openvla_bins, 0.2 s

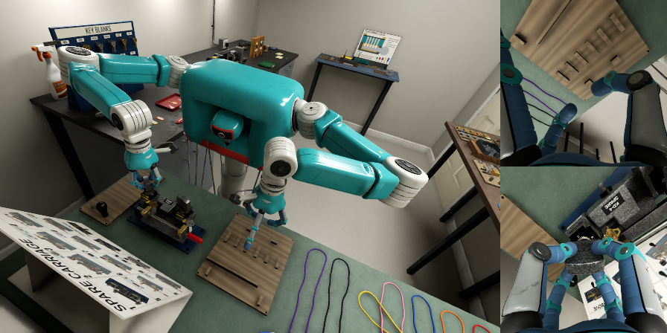R -307 44 673, -13 75 64, -38 56 -74, 25, tips 0 -19 123, 21 0 124, 0 19 124, -22 0 124. L 33 144 605, -14 76 63, -89 -37 25, 27, tips 0 20 111, 95 0 110, 0 -20 111, -96 0 109. Base. Camera 661, 14 -76 -64

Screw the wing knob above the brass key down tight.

128 128 128 117 188 180 12 128 130 128 131 128 128 128 127 128 126 128 128 128 128 128 128 128 128 54 128 128 128 128 128 128 128 128 128 128 128 128 128 128 128
